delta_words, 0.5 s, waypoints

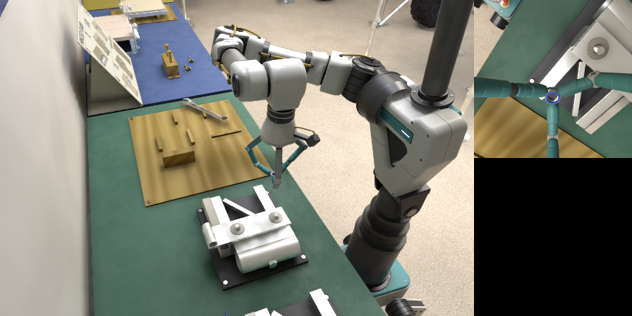R 95 615 600, 0 100 0, -88 0 -48, 14, tips 0 -13 166, 11 7 167, -12 7 167. Base. Camera 730, 0 66 75, 100 0 0

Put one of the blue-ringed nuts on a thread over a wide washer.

R right 1 down 31 near 79 ccw 45 close 14t500505498i491496495m508494495 B500500500
